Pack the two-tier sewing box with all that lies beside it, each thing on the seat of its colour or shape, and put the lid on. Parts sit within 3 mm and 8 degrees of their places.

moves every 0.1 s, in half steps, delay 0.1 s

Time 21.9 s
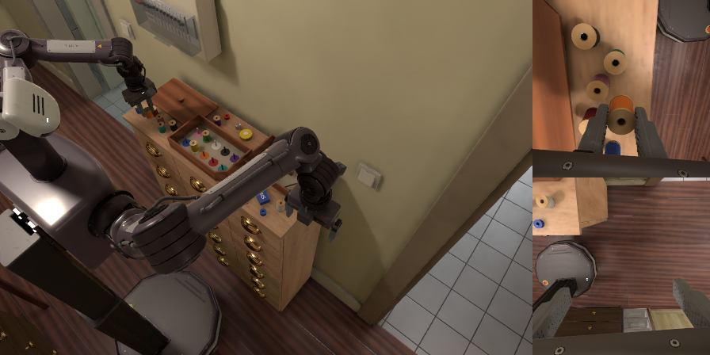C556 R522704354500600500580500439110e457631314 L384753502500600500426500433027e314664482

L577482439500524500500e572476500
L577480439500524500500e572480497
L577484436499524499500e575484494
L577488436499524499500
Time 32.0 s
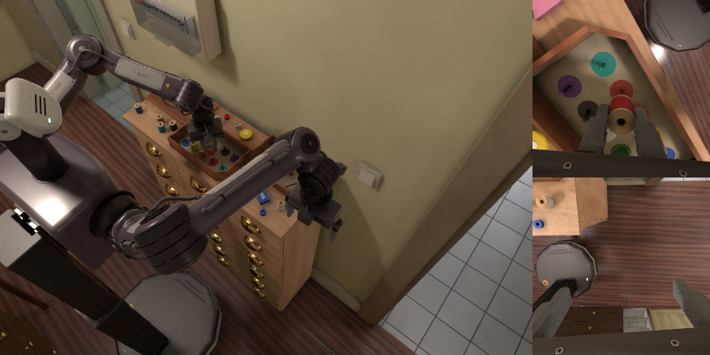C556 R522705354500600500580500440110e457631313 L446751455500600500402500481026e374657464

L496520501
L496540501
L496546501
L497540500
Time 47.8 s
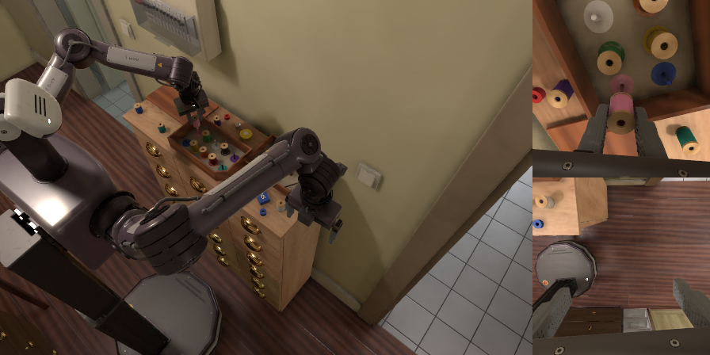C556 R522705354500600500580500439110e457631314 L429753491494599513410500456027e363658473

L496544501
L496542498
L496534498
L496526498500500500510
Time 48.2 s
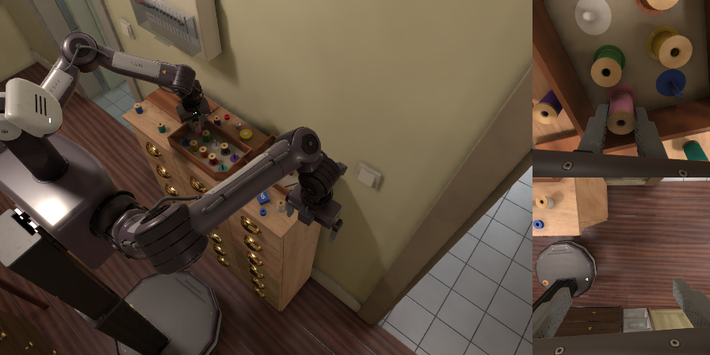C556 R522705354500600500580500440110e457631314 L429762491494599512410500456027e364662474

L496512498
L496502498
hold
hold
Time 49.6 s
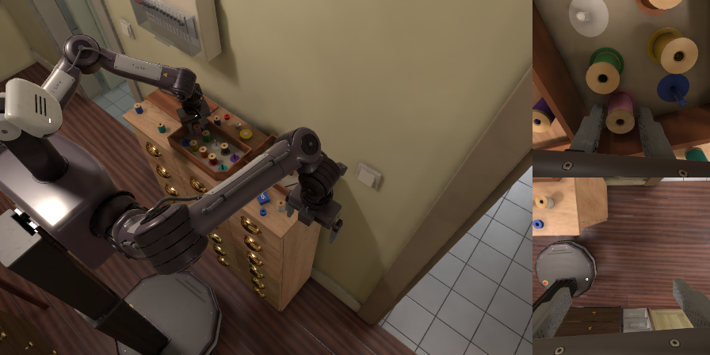C556 R522705354500600500580500440110e457631314 L428764491494599513410500456037e365664475

L497482500
L494462500
L483444505499496499500
L467438514499492499500
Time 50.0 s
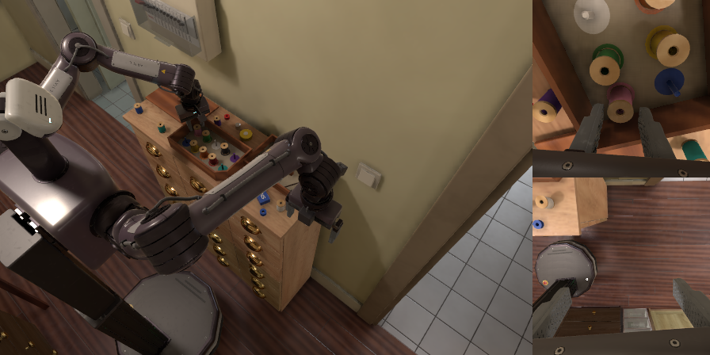C556 R522705354500600500580500440110e457631313 L427757491494599512411500455037e362660474

L441456527497484497500
L417482539495478497500
L403498547495474497500
L400500550495472497500
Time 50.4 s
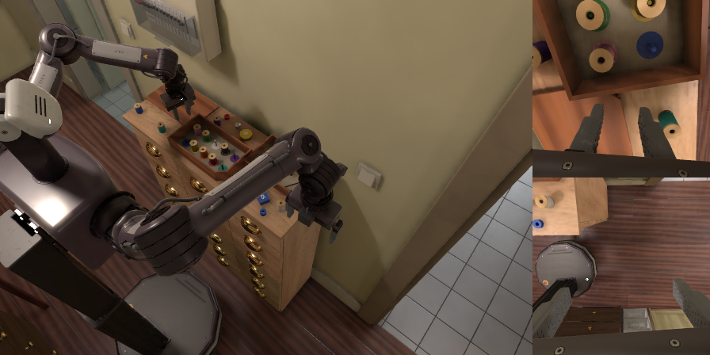C556 R522704354500600500580500440110e457631314 L411751499495600508419501442037e346657479

L400500550495470497500
L401500548496470496500
L400500547497472497500e423506504
L398500548497472497500
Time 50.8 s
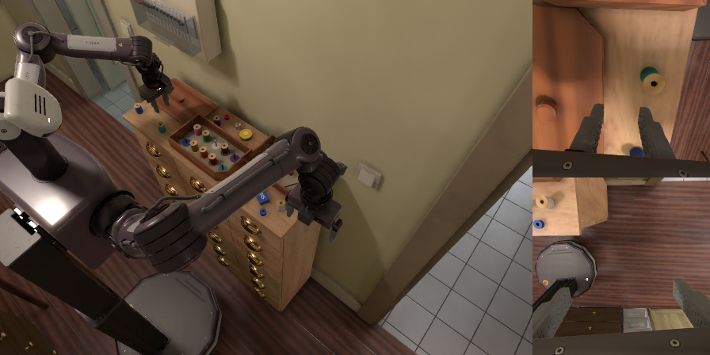C556 R522705354500600500580500439110e457631314 L390751511496600504434500425037e326659482

L400500550496472496500
L402504550496472496500
L417514542497476497500
L436528531497482497500
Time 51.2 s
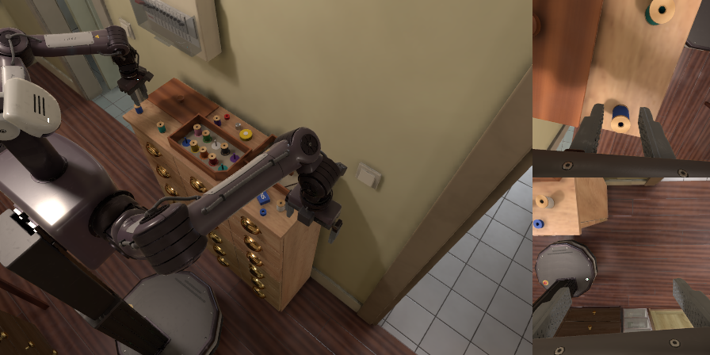C556 R522704354500600500580500440110e457631314 L369753521499600500451500413037e310663481

L464532516500490497500
L484526506501496499500
L494514500
hold
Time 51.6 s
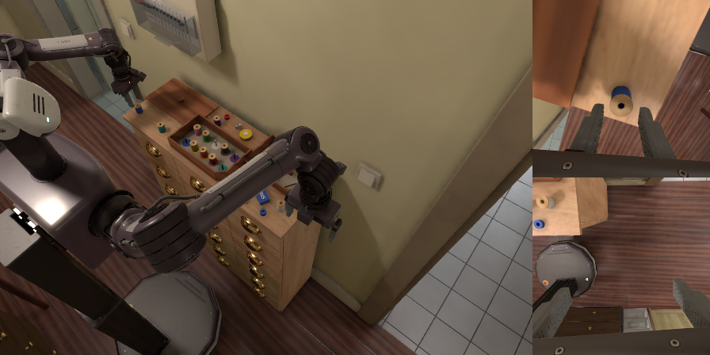C556 R522704354500600500580500440110e457631314 L364759524501600500455500411037e307666481

hold
hold
L499498499
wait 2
L501500499
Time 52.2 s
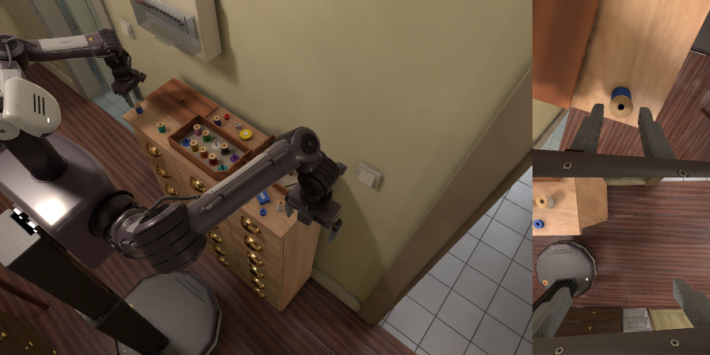C556 R522704354500600500580500440110e457631314 L364759524500600500455500411037e307666481

hold
hold
hold
L497514497
L497532497e508522509
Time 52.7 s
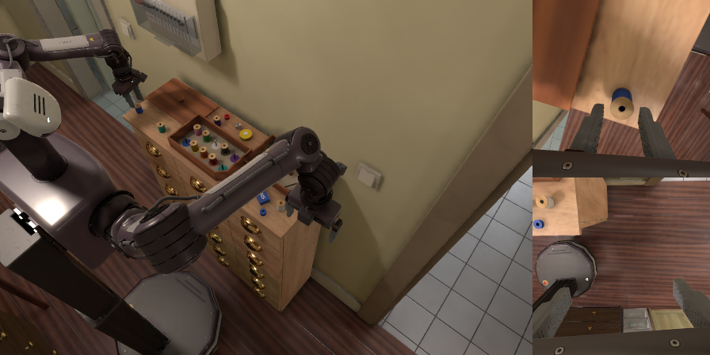C556 R522704354500600500580500440110e457631314 L365759524501600500455501411037e308667481

L497536497e508524509
L497528500
L499514499
L497504497
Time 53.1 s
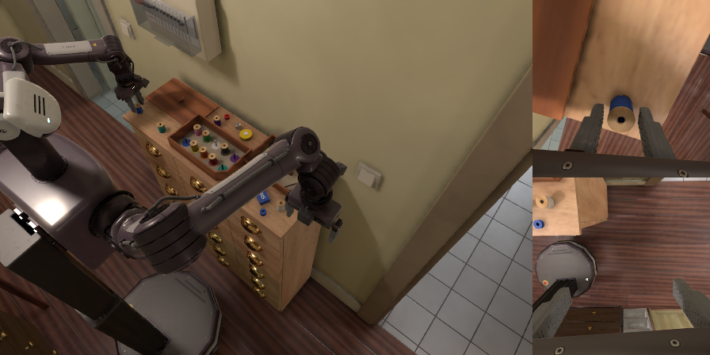C556 R522704354500600500580500440110e457631314 L365766524500600500455500411037e308670482

hold
L497498497500500500486
hold
hold
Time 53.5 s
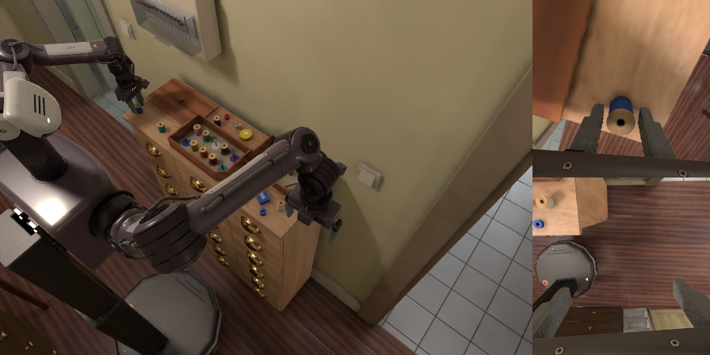C556 R522704354500600500580500439110e457631314 L365766524500600500455500411037e308670482

hold
hold
hold
L499496499
L500486497
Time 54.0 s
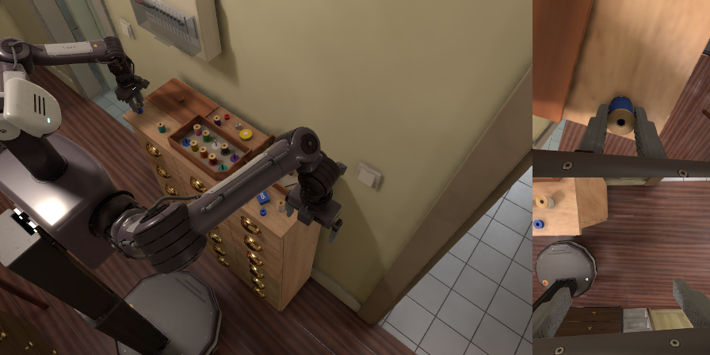C556 R522704354500600500580500440110e457631314 L365766524500600500455500411026e308670482

L506472492500502500500
L524464476500510500500
L543460458500520500500
L561464445500526500500
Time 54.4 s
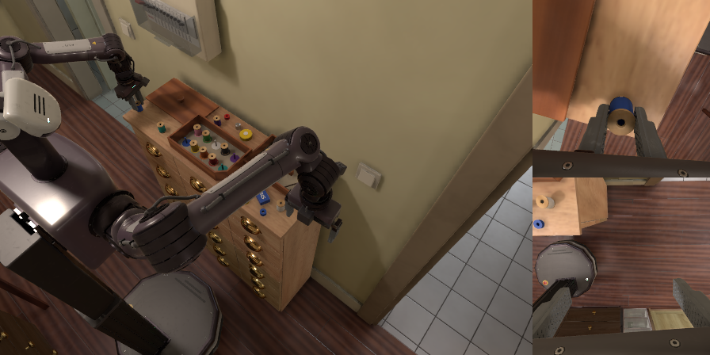C556 R522704354500600500580500440110e457631314 L368760521500600500450500413026e309667482

L571470439500530500500
L574474436500532500500
L573476437500530500500
L571478436500530500500e559476500
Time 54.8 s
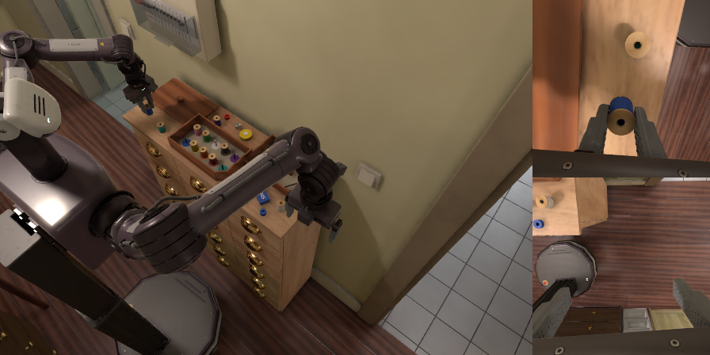C556 R522705354500600500580500439110e457631314 L385754507500600500432500427026e319663483

L571478436500532500500e564474496
L573476437500532500500
L573476435499532499500
L570478437499530499500
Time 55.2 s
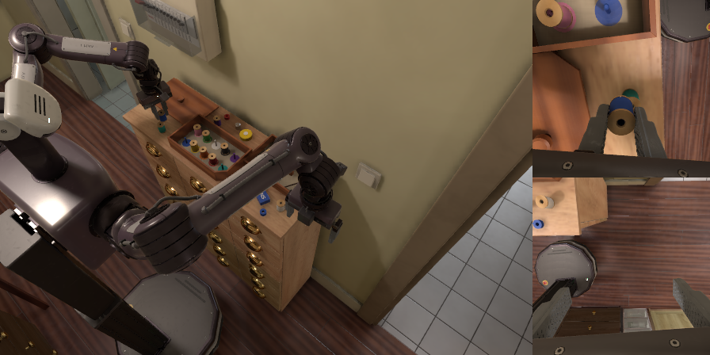C556 R522705354500600500580500440110e457631314 L399750495500600501418500443026e329659482

L565484441500528500500
L557500449500526500500
L545516460499520499500
L525522477499512499500
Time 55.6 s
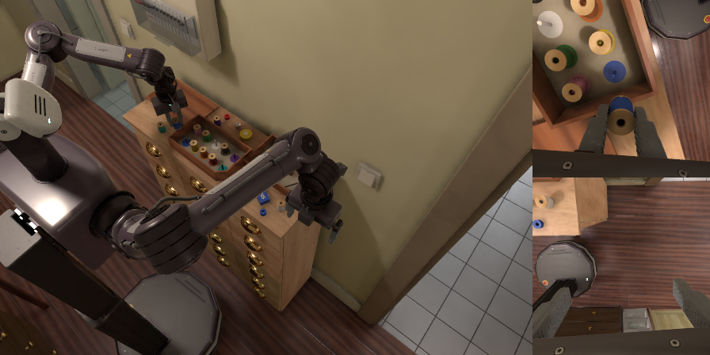C556 R522705354500600500580500439110e457631314 L415747482500600501407500463026e343656479

L509522489
L499512496500502500500
hold
L497498500
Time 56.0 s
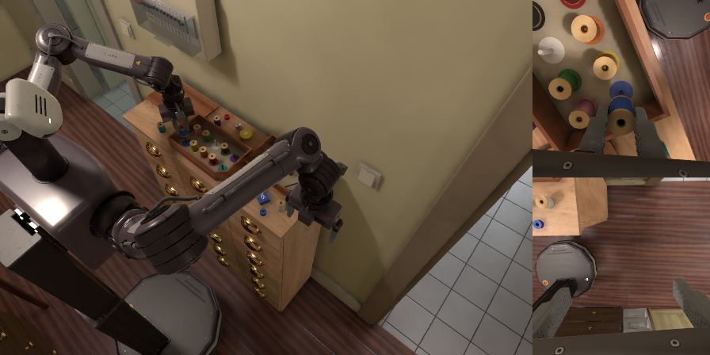C556 R522704354500600500580500440110e457631314 L419752479500600500405500468026e348658479

hold
L499502499
L497520500
L496538501
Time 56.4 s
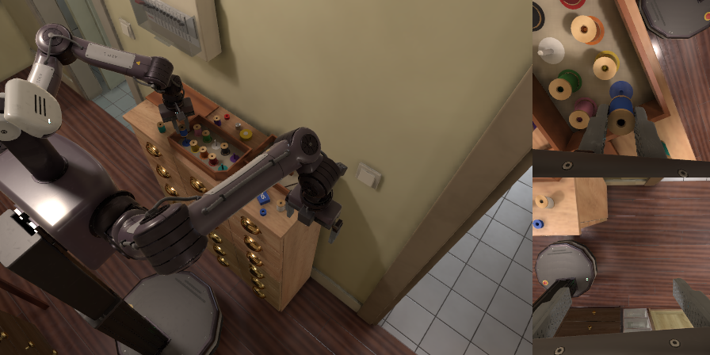C556 R522705354500600500580500439110e457631314 L419752478500600500405500469026e348658479

L496544501
L497540500
L499532499
L496524498501500499511
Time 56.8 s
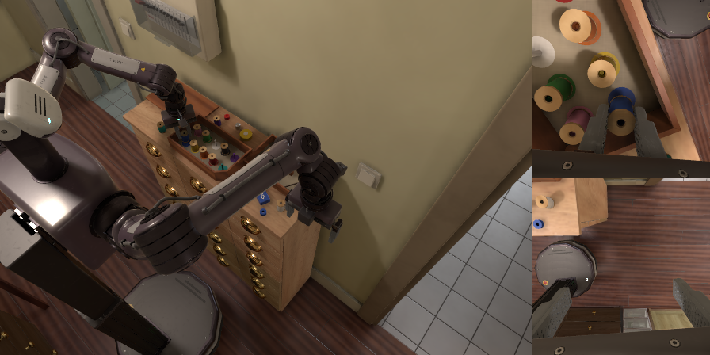C556 R522705354500600500580500440110e457631314 L419762479499600500405499468026e350664481

L496514498
hold
hold
hold
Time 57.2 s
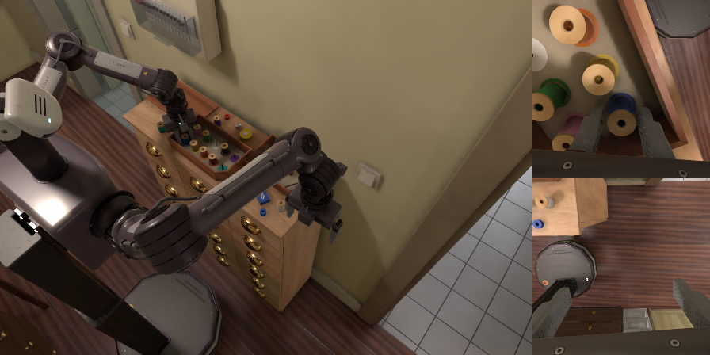C556 R522705354500600500580500439110e457631314 L419764479500600500405500468037e350665481

hold
hold
hold
L496498501
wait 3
L496484498
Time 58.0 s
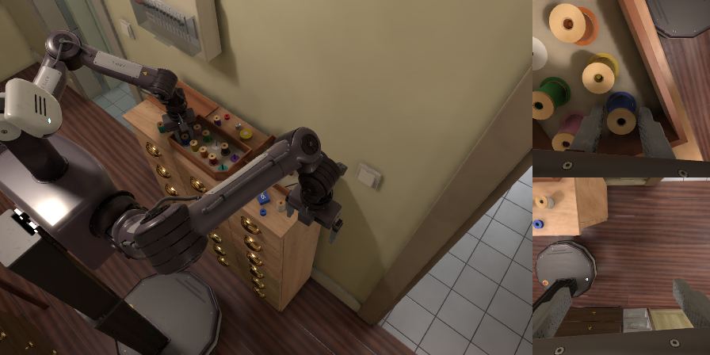C556 R522705354500600500580500440110e457631314 L419764479500600500405500468037e350665481

L494466500
L487448506499496499500e483470493
L472440514499494499500
L450456528500488500500
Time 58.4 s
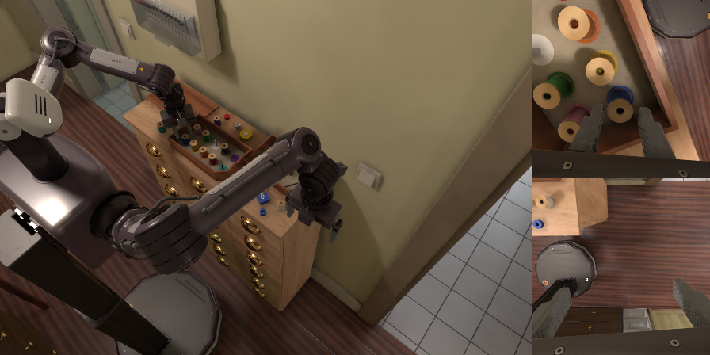C556 R522705354500600500580500440110e457631314 L418758480500600500406500467037e347661480

L432480545500482500500
L418496555500478500500
L415506558500476500500
L427518547499480501500
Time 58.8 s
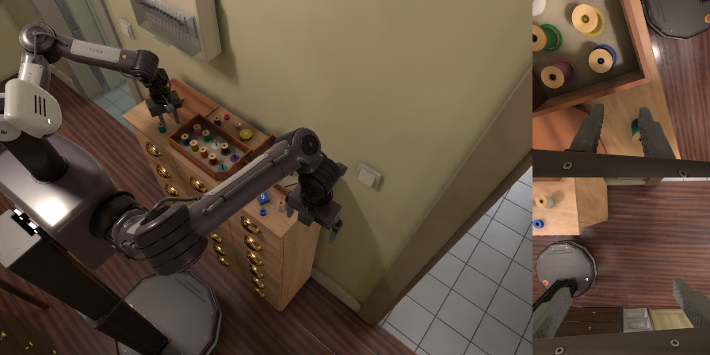C556 R522704354500600500580500440110e457631314 L402752490501600500411501454037e329660482

L444526534499486501500
L466528519501492501500
L485526508503496500500
L496514501
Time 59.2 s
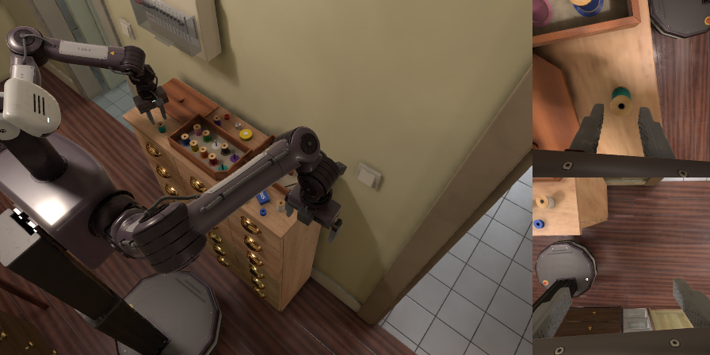C556 R522704354500600500580500439110e457631314 L392757497500600500416500446037e323663483

L497504500500500500500
hold
hold
L497514497
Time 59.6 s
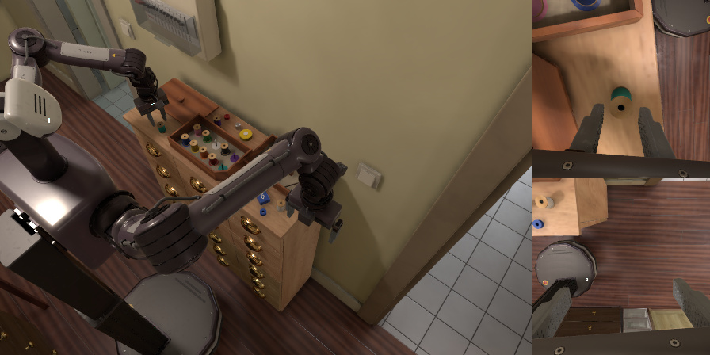C556 R522705354500600500580500439110e457631314 L392759497500600500416500445037e323664483

L497530497
L497534500
L499528501
L497516500
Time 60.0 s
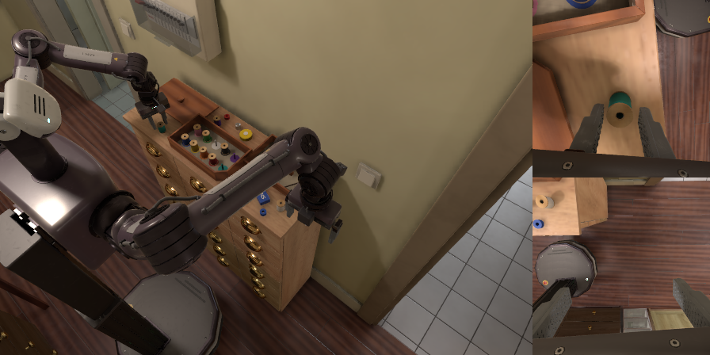C556 R522705354500600500580500440110e457631314 L392765497500600500416500445037e325667485

L496504498
hold
L497498497500500500486
hold
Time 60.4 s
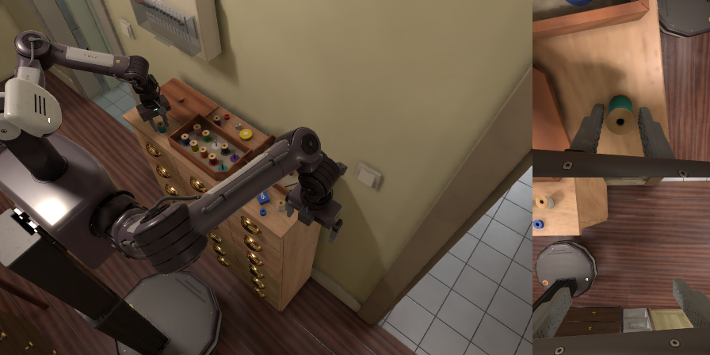C556 R522705354500600500580500440110e457631314 L392767497500600500416500445037e325667485

hold
hold
hold
hold
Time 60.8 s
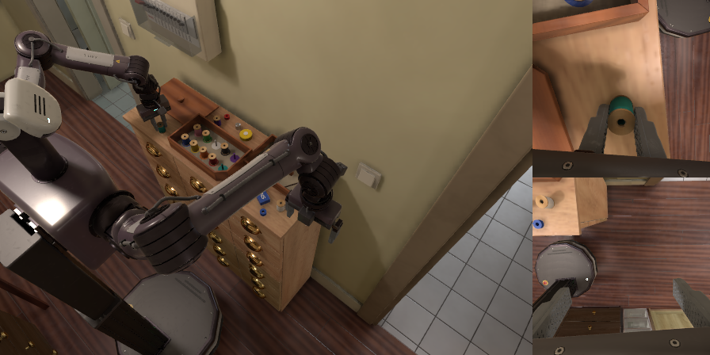C556 R522705354500600500580500440110e457631314 L392766497500600500416500445025e325667485

L497496500
L499484499
L505468493
L521448478500506500500e516470491
L539434465500510500500
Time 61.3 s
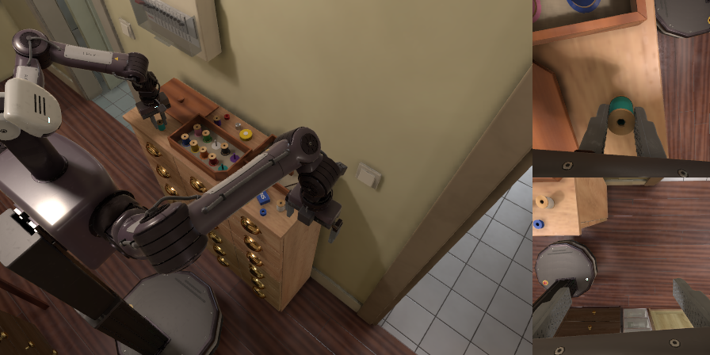C556 R522704354500600500580500440110e457631314 L394760495500600500415500447025e326663484

L546432459500512500500
L551442455500514500500
L559466449500514500500
L570486443499516499500
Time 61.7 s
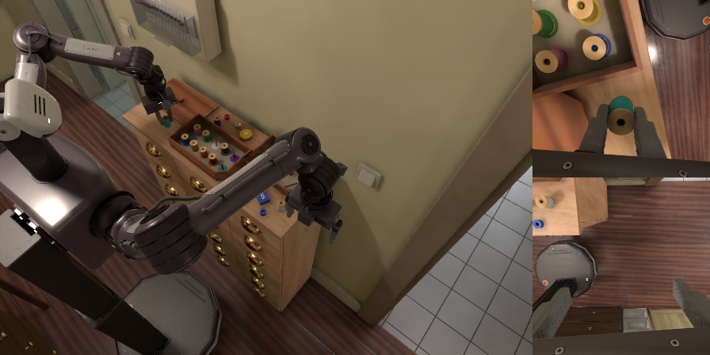C556 R522705354500600500580500439110e457631314 L405748487500600501411500454025e332658481

L576496438499520499500
L577496436500520500500
L577494433500518500500
L577494433500520500500
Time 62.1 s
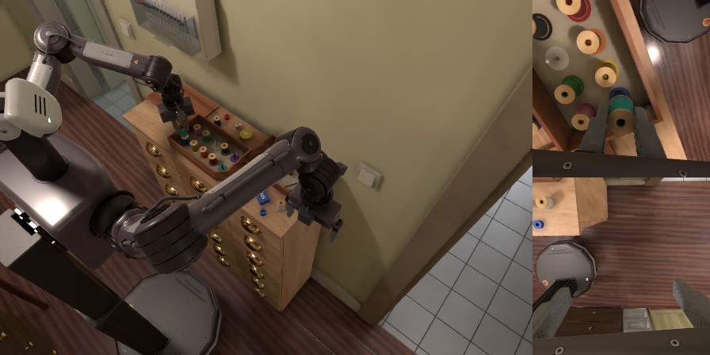C556 R522705354500600500580500440110e457631314 L422747473500600500405500467025e348656478

L577494433499520499500e584494459
L577494433499520499500
L576494438501518499500
L573498437501518499500
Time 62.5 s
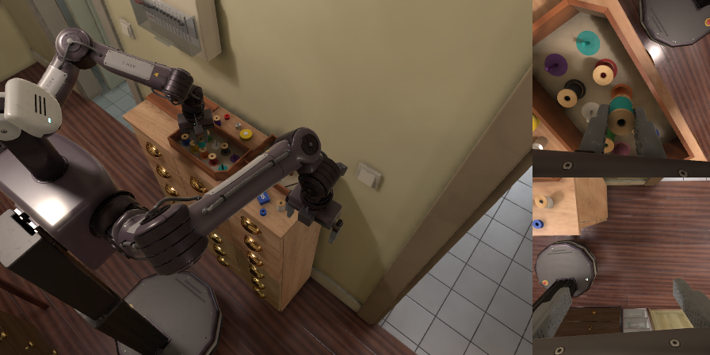C556 R522705354500600500580500439110e457631313 L440746458500600500402500482025e366655469

L562508447499516499500
L549520459499512499500
L528524475501508499500
L509522489501504499500
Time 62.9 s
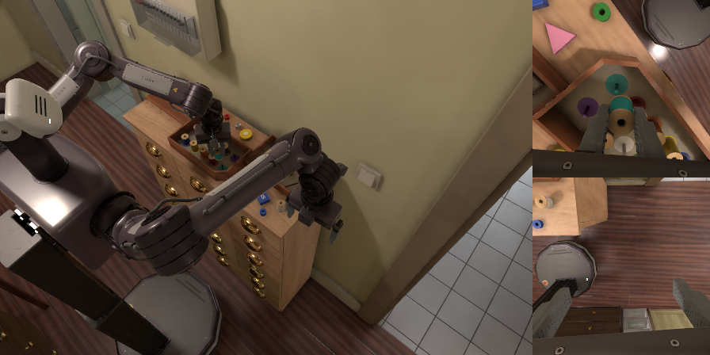C556 R522705354500600500580500439110e457631313 L454749447500600500400500493025e381658459

L499512496
hold
hold
hold
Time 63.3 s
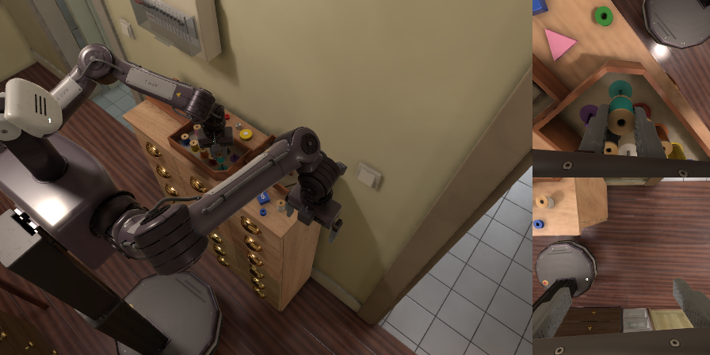C556 R522704354500600500580500440110e457631313 L455751446500600500400500494025e383659458

L497520500
L499540501
L496546501
L496540501
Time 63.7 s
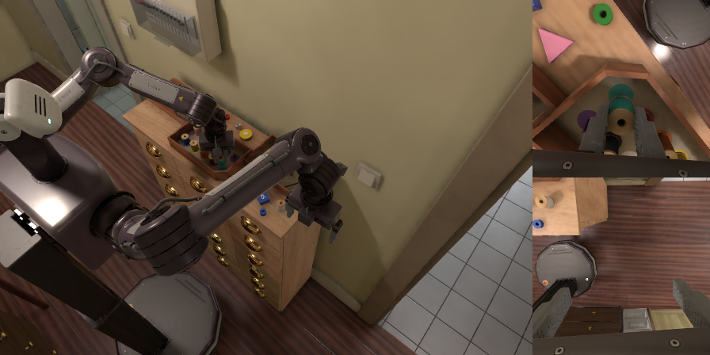C556 R522705354500600500580500439110e457631313 L455757447500600500400500494025e384662458

L496532498
L496524498500500500512
L496514498
hold
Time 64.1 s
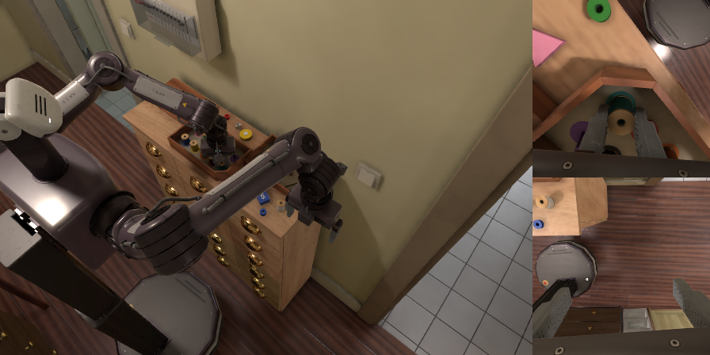C556 R522705354500600500580500440110e457631313 L455764447500600500400500494025e385667458

hold
hold
hold
hold
hold
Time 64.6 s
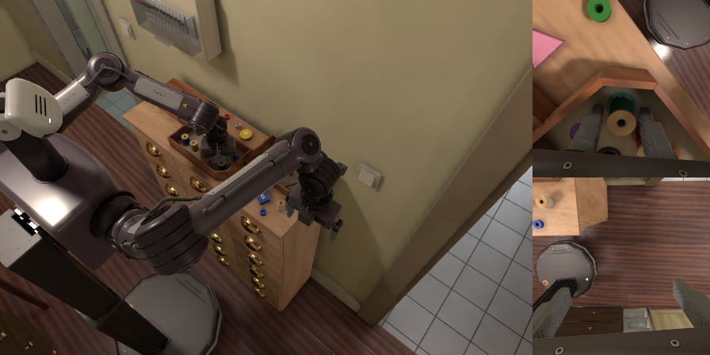C556 R522705354500600500580500440110e457631313 L455765447500600500400500494037e385667458

L496486501
L496470501
L496454498
L496446498
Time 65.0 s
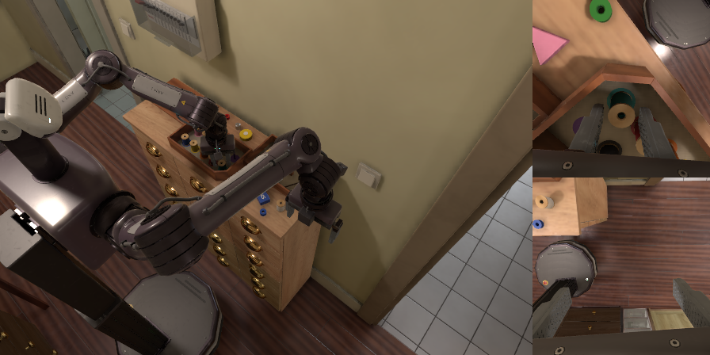C556 R522705354500600500580500440110e457631313 L455760447500600500400500494037e385665458

L496456498
L496472498
L496486501
hold
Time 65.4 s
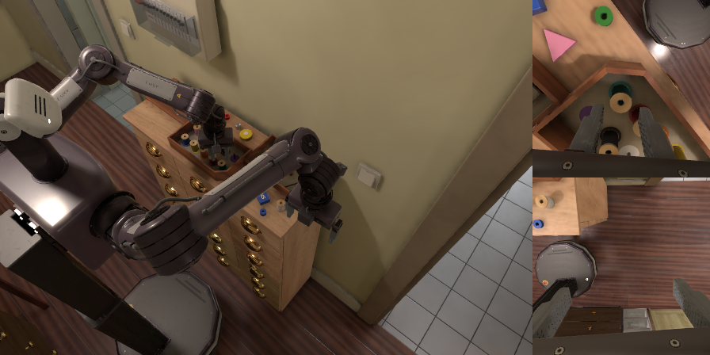C556 R522705354500600500580500439110e457631313 L455752446500600500400500494037e383660458

hold
hold
hold
B500496500
L496498498 B499489500
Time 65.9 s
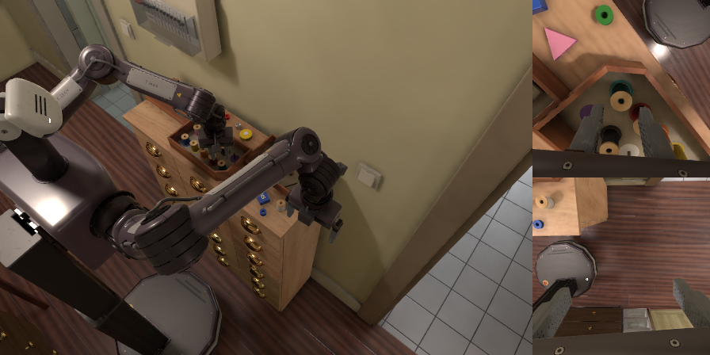C556 R522705354500600500580500440110e457631313 L455752447500600500400500494037e383660457

B498481500
B498474500
B498467499
B497461499
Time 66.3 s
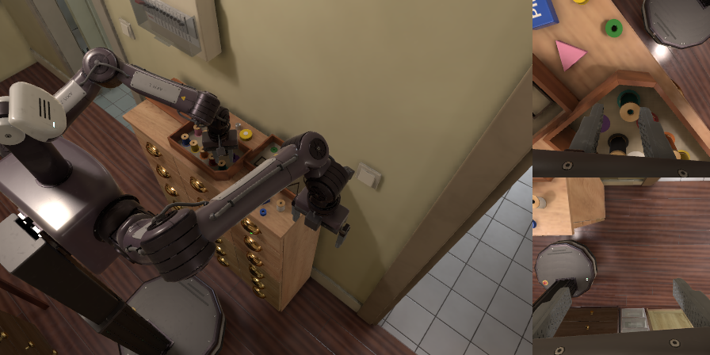C556 R528704348500600500580500439110e466631306 L461752441500600500400500494037e392660449

B497457500
B497453500
B496451500
B496449500
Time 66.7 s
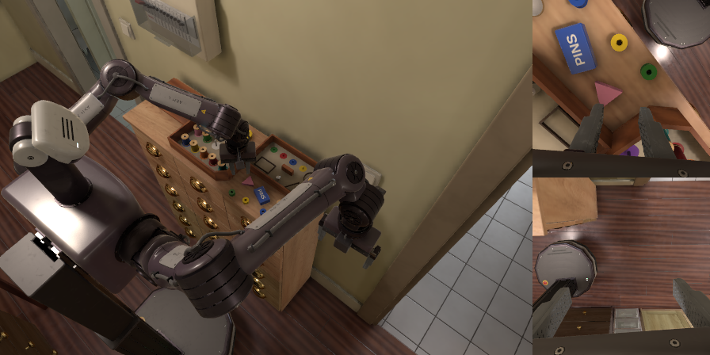C556 R542705336500600500580500439110e477631296 L475752429500600500400500494037e403660440

B496449500
B496450500
B496452500
B496455500
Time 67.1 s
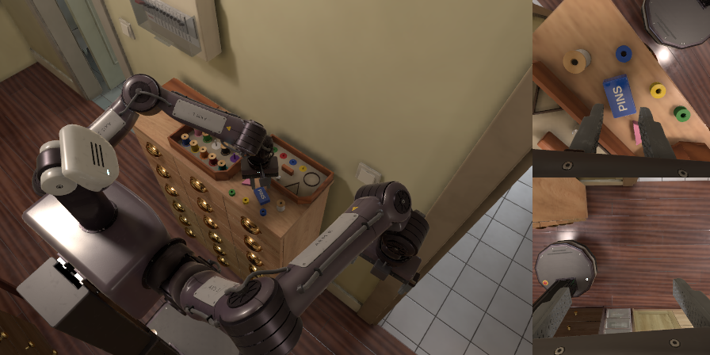C556 R559705321500600500580500439110e494631281 L492752414500600500400500494037e420660425

B497460499
B498465499
B498471500
B498477501
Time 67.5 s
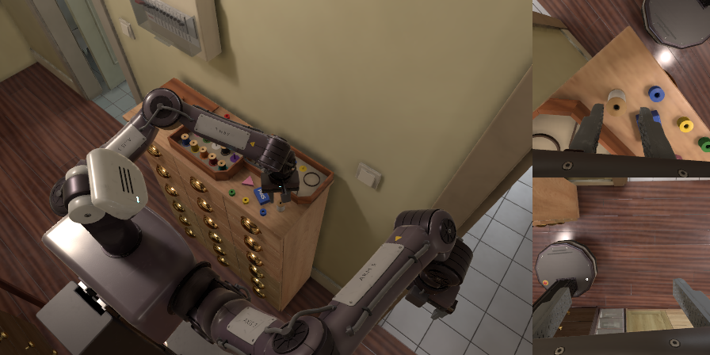C556 R573705308500600500579500439110e507631268 L506752401500600500400500494037e434660413

B499485500
B499493500
hold
hold
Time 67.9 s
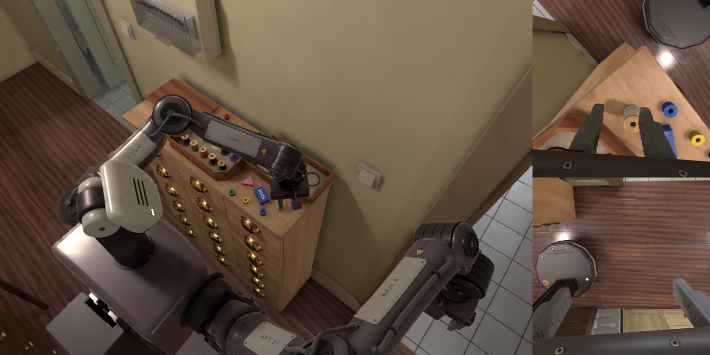C556 R578705304499600500579500439110e513631263 L511752396500600500400500494037e439660408

hold
hold
hold
hold
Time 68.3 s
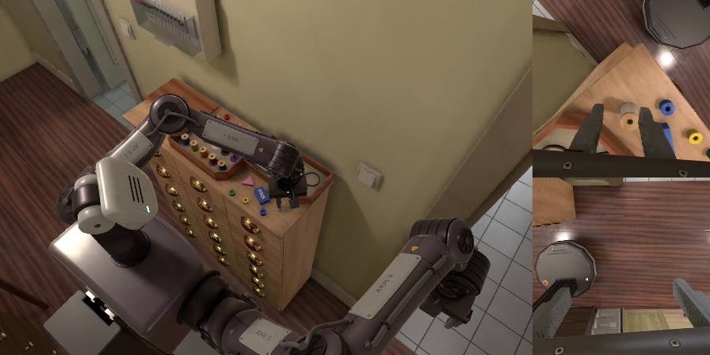C556 R577704304500600500580500439110e513631264 L510752397500600500400500494037e439660407

hold
hold
hold
L494496500
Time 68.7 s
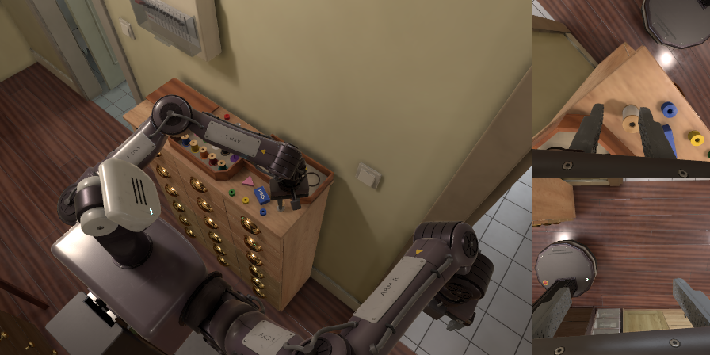C556 R578705304500600500580500439110e513631263 L511752396500600500400500494037e439660408

L496486501
L494476503
L488470516
L477474531
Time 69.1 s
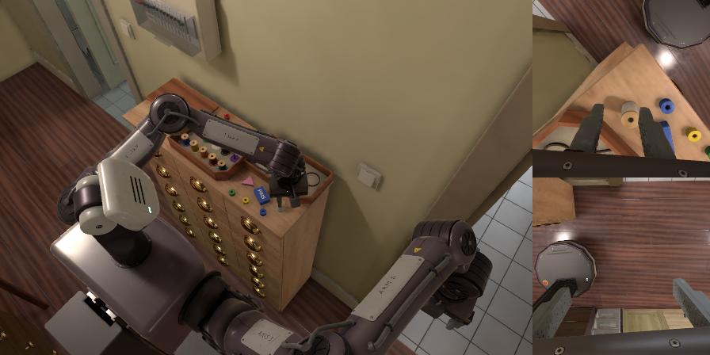C556 R578705304500600500580500439110e513631263 L511749397500600500400500494037e438658407

L472498538
L475526535
L485546522
L494552505
